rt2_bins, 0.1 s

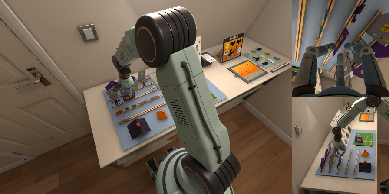R 502 78 109, 0 0 -100, 100 0 0, 26, tips 0 -21 146, 18 10 147, -18 10 147. Base. Camera 37 178 709, 51 -26 -82, -45 -89 0

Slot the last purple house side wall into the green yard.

0 129 129 121 128 132 128 221 128 131 128 124 126 128 131 126 128 128 128 128
